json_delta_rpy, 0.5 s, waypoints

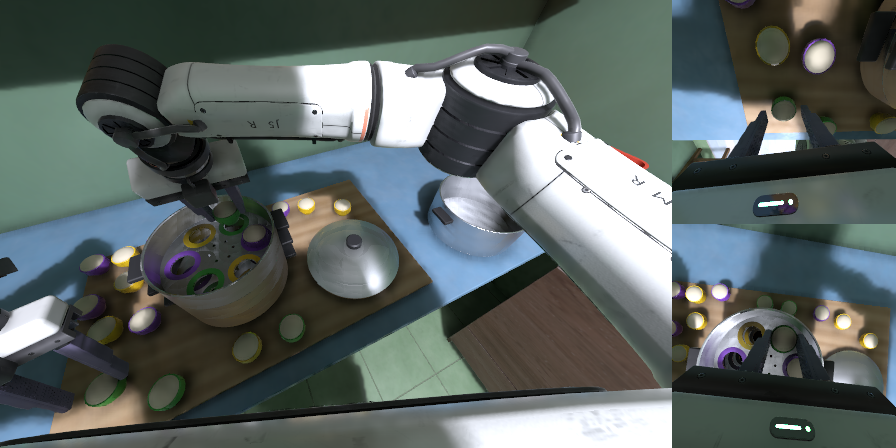R 463 189 171, 38 14 -92, 35 -94 0, 46. L 206 373 58, -18 -10 -98, 50 -86 0, 62. Base. Head -4 50. Camera 147 -5 488, 64 -4 -77, -7 -100 0

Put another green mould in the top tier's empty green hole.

{"right": {"position": {"x": 0.0, "y": 0.0, "z": -28.0}, "rotation": {"roll": 0.5, "pitch": -0.4, "yaw": -0.3}, "grip": 0.33}, "left": {"position": {"x": 0.0, "y": 0.0, "z": -18.0}, "rotation": {"roll": 0.0, "pitch": -0.2, "yaw": -0.1}, "grip": 0.39}, "base": {"forward": -0.1, "left": 0.0, "turn_left": 0.0}}
